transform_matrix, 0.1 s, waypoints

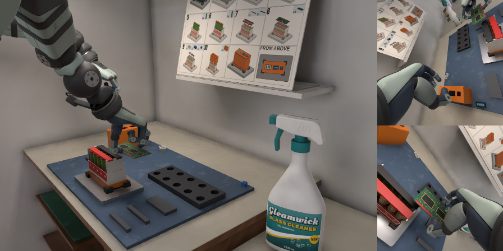R 478 -35 119, 0 0 -100, 100 6 0, 24, tips 13 14 91, 14 64 91, 6 38 54, -8 36 48. L 545 266 185, 1 0 -100, -70 71 -1, 10, tips 15 -23 91, 14 -55 92, 5 -36 63, -8 -34 55. Base. Camera 192 -672 378, 55 79 -28, 81 -58 -2
right matrix: -0.056 0.998 0.000 0.478 0.998 0.056 -0.001 -0.035 -0.001 0.000 -1.000 0.119; gripper: 0.024; thumb: 0.013 0.014 0.091; index: 0.014 0.064 0.091; middle: 0.006 0.038 0.054; ring: -0.008 0.036 0.048
left matrix: -0.710 -0.704 0.006 0.545 -0.704 0.710 -0.003 0.266 -0.002 -0.007 -1.000 0.185; gripper: 0.010; thumb: 0.015 -0.023 0.091; index: 0.014 -0.055 0.092; middle: 0.005 -0.036 0.063; ring: -0.008 -0.034 0.055
base: 0.000 0.000 0.000

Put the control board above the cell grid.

right matrix: -0.054 0.999 0.003 0.457 0.999 0.054 0.004 0.027 0.004 0.003 -1.000 0.123; gripper: 0.010; thumb: 0.013 0.018 0.090; index: 0.013 0.062 0.091; ring: -0.008 0.035 0.048
left matrix: -0.708 -0.707 0.006 0.545 -0.707 0.708 -0.004 0.266 -0.001 -0.007 -1.000 0.185; index: 0.015 -0.055 0.092
